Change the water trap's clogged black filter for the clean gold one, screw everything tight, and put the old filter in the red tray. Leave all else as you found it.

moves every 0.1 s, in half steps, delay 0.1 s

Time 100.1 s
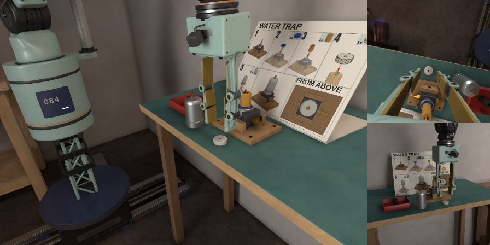C525 R515565387500600501442499581059e448395433

R500518500
hold
hold
R500500500
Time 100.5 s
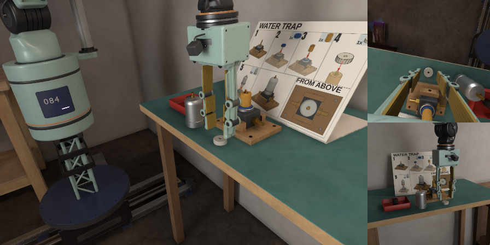C525 R515568387500600500442500582059e449396432

hold
R500504500500500500496
R501512501
R503522500
R503528500
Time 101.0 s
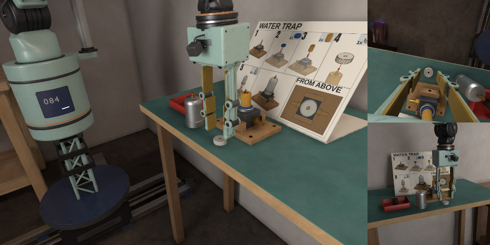C525 R515569387500600500442500582055e450398432

R501526499
R500520500499500499500
R500514500
hold
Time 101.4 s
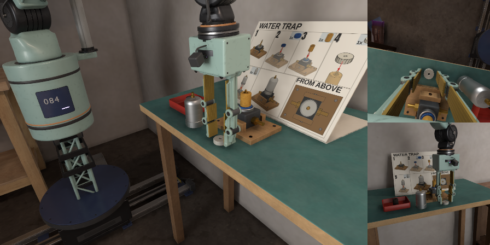C525 R515574387500600500442500582055e452401431

R500502500
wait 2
R500500500500500500460
R500500500500500500460
R500500500500500500460
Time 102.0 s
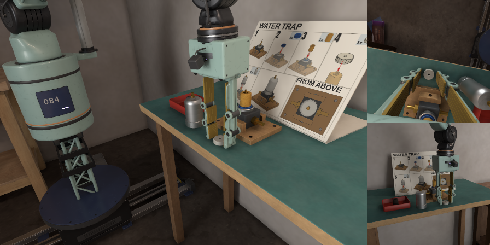C525 R515575387500600500442500582055e452401431

hold
R500500500500500500460
R500500500500500500490
R500494500500500500490
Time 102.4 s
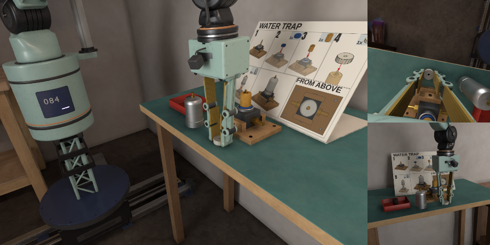C525 R515575387500600500442500582033e452401431

R500480500500500500490
R500460500500494500500
R501434501500480500500
R504414504501462501500
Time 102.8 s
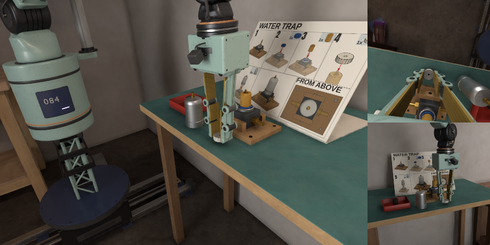C525 R515569387501600500439501580032e449396433

R507402507500442503500
R513402510500426503500
R521402519500416503500
R531412526501412501500
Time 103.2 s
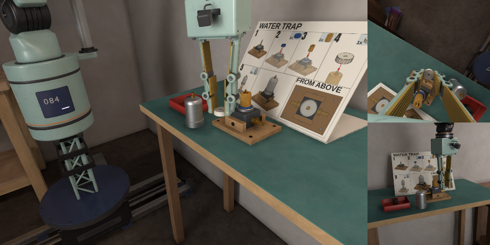C525 R517549389501600499411501545032e443384440

R541434536503412503500
R552462545501412501500
R563486553501412501500
R563506553500414500500
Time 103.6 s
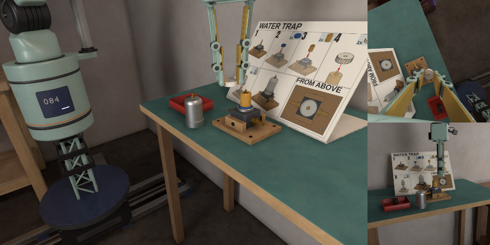C525 R526537397500600500402500482032e446383447

R550526543500420500500
R532534527501432499500
R514532512501454496500
R504520504501474496500
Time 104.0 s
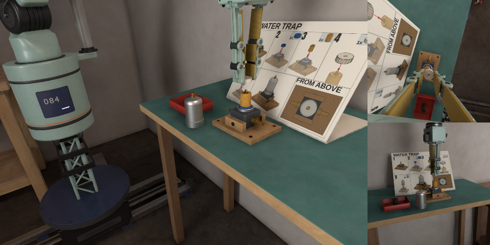C525 R535542405499600499426499433032e452388450

R500510500
R500504500500498500500
hold
hold
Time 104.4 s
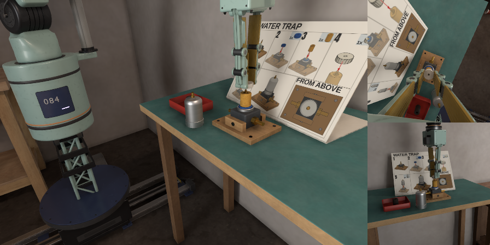C525 R536543405500600500431500428032e452388449

R499506501
R499512501
R499514501
R500510500
